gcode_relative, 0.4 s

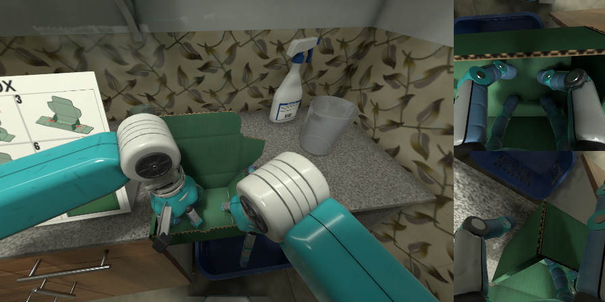R 323 -44 28, 35 5 -93, 10 99 9, 45, tips 0 -29 123, 92 0 112, 0 30 123, -96 0 109. L 328 94 16, 5 -4 -100, -75 66 -7, 35, tips 0 20 123, 28 0 123, 0 -28 123, -28 0 123. Base. Head 0 45. Camera 155 0 383, 71 0 -71, 0 -100 0

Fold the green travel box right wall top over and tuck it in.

T1 G91 G1 X0.3 Y0.6 Z0.1 A-1.6 B2.5 C0.0 S18.8
T1 M100 (thumb) 0.0 1.0 -2.1
T1 M100 (index) -1.5 0.0 1.4
T1 M100 (middle) 0.0 -10.6 -3.2
T1 M100 (ring) 2.1 0.0 2.1
T2 G91 G1 X0.0 Y0.0 Z0.0 A0.0 B0.0 C0.0 S40.4
